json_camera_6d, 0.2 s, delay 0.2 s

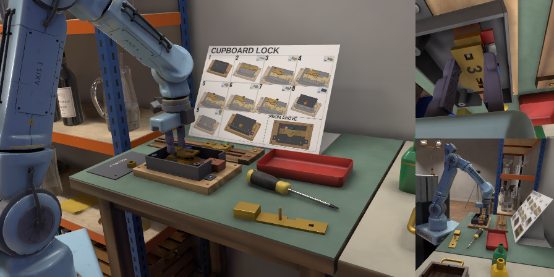R -69 14 949, 8 95 31, 58 -30 76, 29. Base. Camera 375, -7 -94 -32
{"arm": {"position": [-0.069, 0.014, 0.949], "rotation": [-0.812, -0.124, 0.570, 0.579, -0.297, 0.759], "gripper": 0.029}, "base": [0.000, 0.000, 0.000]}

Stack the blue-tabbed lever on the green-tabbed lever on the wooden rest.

{"arm": {"position": [-0.028, -0.030, 0.997], "rotation": [-0.812, -0.123, 0.570, 0.578, -0.297, 0.760], "gripper": 0.000}, "base": [0.000, 0.000, 0.000]}
